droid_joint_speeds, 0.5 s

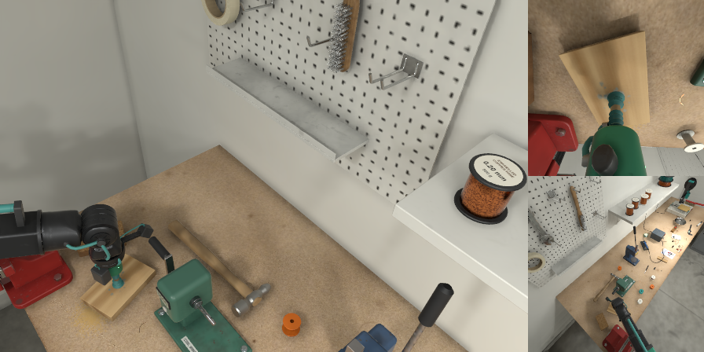R joints 22 80 58 83 0 -80 -41, 619 -226 18, 0 0 -100, 33 -95 0, 0. Torso joints 715. Camera 467 -857 888, 49 54 -68, 76 -65 3

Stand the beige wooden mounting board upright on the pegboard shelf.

[-0.01, 0.09, -0.012, -0.012, 0.03, -0.06, 0.03, 1.00, 0.000]
